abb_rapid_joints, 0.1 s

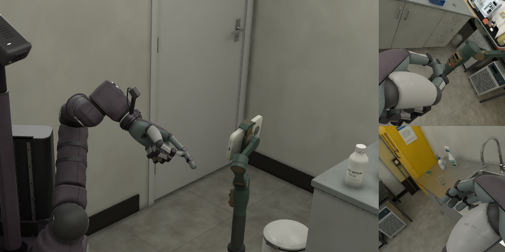R joints -43 -23 0 101 -10 51 68, 401 -63 1467, 8 87 -49, 99 -13 -6, 114, tips 15 -24 137, 21 109 141, 4 109 141, -13 110 136, -28 111 118. L joints 17 -61 11 128 -51 67 136, 213 473 1384, 85 27 -45, 44 -84 32, 0, tips 35 -89 106, 30 -118 140, 5 -32 67, -9 -29 61, -21 -30 56. Torso joints 526. Camera 1632 471 2157, -91 4 -42, 2 100 4
T_ROB_R: MoveAbsJ [-42.9,-23.2,0.0,101.3,-10.2,50.5,68.1], vmax, fine, tool0;
T_ROB_R: g_MoveTo 114.2;
T_ROB_R: Set_thumb [15.1,-24.4,137.4];
T_ROB_R: Set_index [21.1,109.2,140.6];
T_ROB_R: Set_middle [3.9,109.5,140.5];
T_ROB_R: Set_ring [-12.6,110.0,135.9];
T_ROB_R: Set_little [-28.1,111.1,118.2];
T_ROB_L: MoveAbsJ [16.8,-61.4,10.5,128.2,-50.5,67.2,135.7], vmax, fine, tool0;
T_ROB_L: g_MoveTo 0.0;
T_ROB_L: Set_thumb [34.9,-88.9,105.9];
T_ROB_L: Set_index [29.7,-117.8,140.4];
T_ROB_L: Set_middle [5.2,-31.5,67.3];
T_ROB_L: Set_ring [-9.0,-29.2,61.4];
T_ROB_L: Set_little [-21.3,-30.0,56.1];
Set_torso [526.4];

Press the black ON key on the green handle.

T_ROB_L: MoveAbsJ [16.6,-60.7,2.1,132.7,-54.7,61.8,141.8], vmax, fine, tool0;
T_ROB_L: Set_thumb [34.8,-89.1,105.5];
T_ROB_L: Set_index [29.7,-117.8,140.5];
T_ROB_L: Set_middle [5.1,-31.5,67.2];
T_ROB_L: Set_ring [-9.1,-29.3,61.5];
